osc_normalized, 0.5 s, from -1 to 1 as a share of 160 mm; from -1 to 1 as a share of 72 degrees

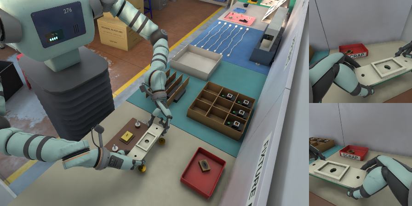R 573 -98 72, -10 70 -71, 99 14 1, 31, tips 13 9 105, 13 69 105, 5 36 56. L 552 39 73, 10 -70 -71, -99 -15 0, 32, tips 12 -7 104, 12 -68 105, 5 -37 55. Base. Camera 817 -309 657, -45 55 -71, 75 66 3

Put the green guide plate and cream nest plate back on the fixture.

[-0.516, -0.076, 0.008, 0.003, 0.001, -0.003, 0.58, 0.000, 0.000, 0.000, 0.000, 0.000, 0.000, 0.000, 0.007, -0.009, -0.508, -0.079, 0.004, 0.002, -0.002, -0.005, 0.57, 0.000, 0.000, 0.000, 0.000, 0.000, 0.000, 0.000, 0.000, 0.000, 0.000, 0.000, 0.000]
